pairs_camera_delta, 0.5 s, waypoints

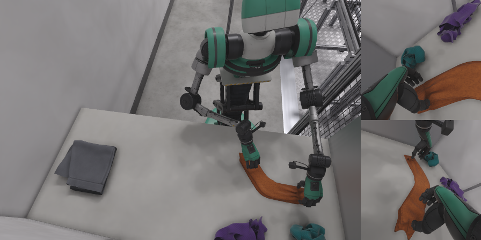R 371 204 1071, 9 49 87, 40 78 -48, 56, tips 15 12 124, 21 83 126, 4 82 126, -12 83 121, -28 84 109. L 575 356 967, 8 48 87, 8 -87 48, 50, tips 15 -14 124, 21 -79 125, 4 -79 125, -13 -79 121, -28 -81 109. Base. Camera 1950, -8 -49 -87

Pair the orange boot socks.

R: position x=-1 y=-6 z=-11 rotation rx=+0.1 ry=-0.1 rz=+0.0 grip=-3 thumb thumb_x=+0 thumb_y=+2 thumb_z=+0 index index_x=+0 index_y=-2 index_z=+0 middle middle_x=+0 middle_y=-2 middle_z=+0 ring ring_x=+0 ring_y=-2 ring_z=+0 little little_x=+0 little_y=-2 little_z=+0 | L: position x=-1 y=-7 z=-12 rotation rx=+0.2 ry=+0.2 rz=+0.4 grip=-1 thumb thumb_x=+0 thumb_y=+0 thumb_z=+0 index index_x=+0 index_y=+0 index_z=+0 middle middle_x=+0 middle_y=+0 middle_z=+0 ring ring_x=+0 ring_y=+0 ring_z=+0 little little_x=+0 little_y=+0 little_z=+0 | base forward=+0 left=+0 turn_left=+0.0
